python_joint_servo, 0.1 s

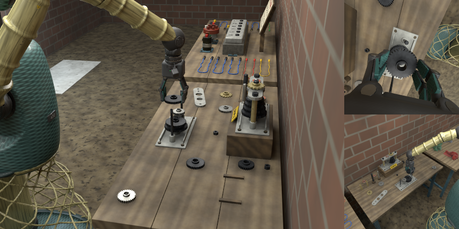R joints 148 -7 38 97 -17 -55 -44, 652 155 181, -2 0 -100, -100 -1 2, 69. Torso joints 500. Base. Camera 971 -1181 784, -21 87 -44, 97 23 -3
arm.servo_j([2.576, -0.118, 0.667, 1.700, -0.301, -0.956, -0.764])
arm.gripper.move(0.069)
torso.move(0.500)
base.move(0.000, 0.000, 0.000)

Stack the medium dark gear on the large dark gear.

arm.servo_j([2.530, -0.159, 0.658, 1.698, -0.307, -0.894, -0.745])
arm.gripper.move(0.054)
